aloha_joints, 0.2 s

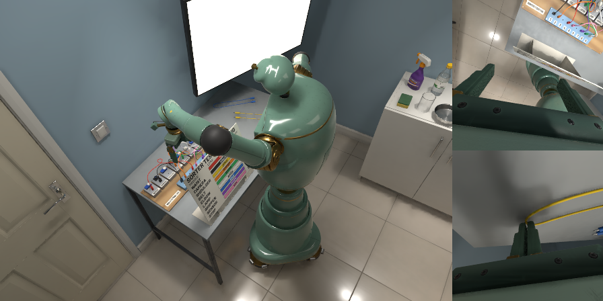R joints 33 72 -101 111 37 -87 5, 195 -494 24, 11 -57 -82, 98 19 0, 2. L joints -9 145 20 113 164 -84 55, 378 287 500, 0 0 -100, 0 -100 0, 110. Torso joints 416. Base. Camera -207 951 1487, 32 -56 -77, -91 -39 -10
[-0.161, 2.524, 0.345, 1.979, 2.863, -1.460, 0.959, 1.00, 0.584, 1.263, -1.759, 1.932, 0.654, -1.515, 0.079, 0.02, 0.416, 0.000, 0.000, 0.000]

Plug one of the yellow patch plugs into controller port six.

[-0.162, 2.524, 0.345, 1.978, 2.863, -1.460, 0.959, 1.00, 0.521, 1.205, -1.743, 2.000, 0.757, -1.702, 0.296, 0.00, 0.416, 0.000, 0.000, 0.000]
